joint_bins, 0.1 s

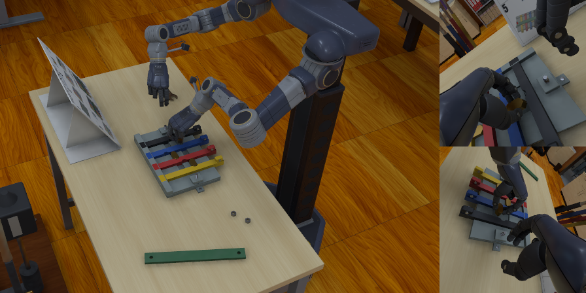R joints 69 53 -81 99 81 -77 -46, 438 -201 972, -1 0 -100, 36 93 0, 35, tips 14 22 124, 24 71 125, 7 71 126, -10 40 66, -22 39 59. L joints 8 69 -108 95 28 -75 106, 440 -59 909, 0 -11 -99, -100 -1 0, 15, tips 15 -31 124, 24 -61 125, 7 -61 125, -10 -43 56, -22 -41 51. Torso joints 664. Base. Camera 1056 1321 2307, -36 -63 -69, -89 45 5

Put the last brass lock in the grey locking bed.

128 128 128 128 128 128 128 92 128 128 128 128 128 128 128 128 128 128 128 128 128 128 128 127 128 129 127 128 127 129 1 128 128 128 128 128 128 128 128 128 128 128 128 128 128 128 128 128 128 128
